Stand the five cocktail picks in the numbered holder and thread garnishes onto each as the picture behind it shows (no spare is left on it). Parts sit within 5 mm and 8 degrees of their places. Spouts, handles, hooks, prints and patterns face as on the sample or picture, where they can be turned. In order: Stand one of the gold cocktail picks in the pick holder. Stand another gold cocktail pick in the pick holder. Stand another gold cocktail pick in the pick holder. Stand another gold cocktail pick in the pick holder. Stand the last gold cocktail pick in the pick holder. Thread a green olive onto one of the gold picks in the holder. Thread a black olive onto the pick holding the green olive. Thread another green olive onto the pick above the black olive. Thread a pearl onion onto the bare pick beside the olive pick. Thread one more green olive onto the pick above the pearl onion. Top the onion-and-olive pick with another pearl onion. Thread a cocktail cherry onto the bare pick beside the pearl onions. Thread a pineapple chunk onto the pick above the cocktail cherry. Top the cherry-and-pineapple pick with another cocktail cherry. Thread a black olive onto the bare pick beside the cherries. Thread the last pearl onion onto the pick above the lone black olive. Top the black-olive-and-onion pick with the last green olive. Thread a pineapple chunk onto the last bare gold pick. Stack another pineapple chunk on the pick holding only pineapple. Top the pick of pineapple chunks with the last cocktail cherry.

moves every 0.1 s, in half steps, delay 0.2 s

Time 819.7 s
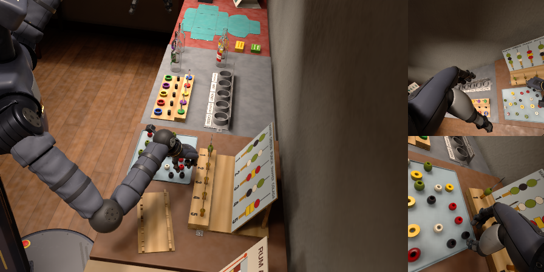C540 R505761524500600500575500566029t515525624i524569626m507569625r490540566l478539560e452728436 L471628559500600500406500467096t515512623i521394624m504394625r487393622l472396602e399614606

hold
hold
hold
R498516499
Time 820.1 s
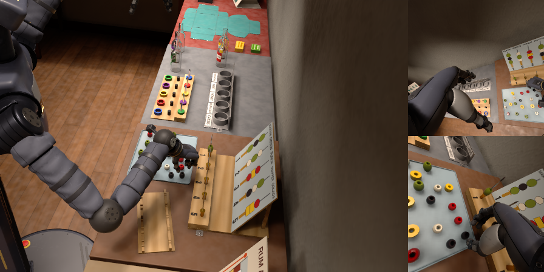C540 R505761524500600500575500566029t515525624i524569626m507569625r490540566l478539560e452728436 L471628559500600500406500467096t515512623i521394624m504394625r487393622l472396602e399614606

R498530499t500504500i500495500m500496500
R498536499i500494500m500495500
R500530500t500504500i500494500
R499526502t500504500i500494500m500495500
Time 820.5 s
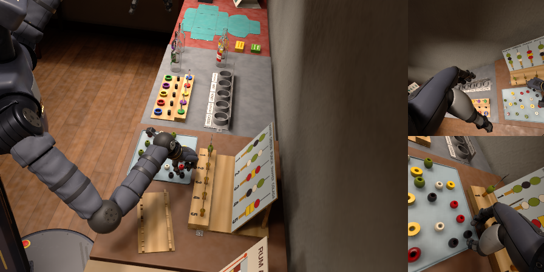C540 R505765524500600500575500566026t515527624i524567626m507568625r490540566l478539560e451729436 L471628559500600500406500467096t515512623i521394624m504394625r487393622l472396602e399614606

R499516502i500494500m500495500
R500508500t499503500i500494500m500495500
Rt500499500i500499499m500495500
Rm500495500
